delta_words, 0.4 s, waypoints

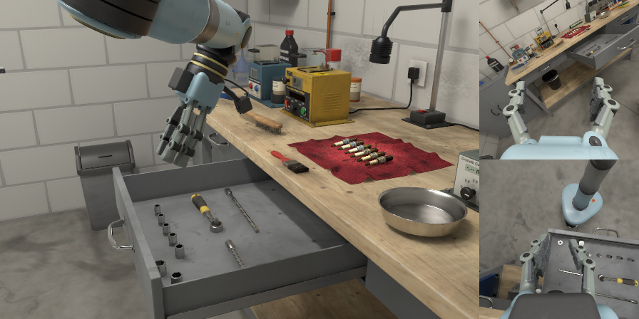R -122 255 712, -43 86 -27, -52 0 86, 37. L -733 247 1349, 99 17 -1, -9 43 -90, 104. Camera 557, 0 35 94, 100 1 0

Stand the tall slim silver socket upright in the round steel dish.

R down 102 near 1 L down 103 near 1
